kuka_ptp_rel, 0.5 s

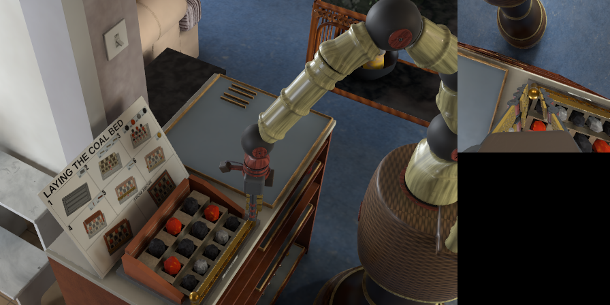R joints -21 10 37 100 0 34 -166, 493 180 84, 0 -1 -100, -13 99 0, 24. Torso joints 219. Base. Camera 297 1135 1369, 18 -65 -73, -96 -28 1

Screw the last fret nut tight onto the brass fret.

PTP_REL {A1 0.06, A2 -0.25, A3 0.14, A4 0.15, A5 0.00, A6 -0.39, A7 22.68}
GRIP(0.0)
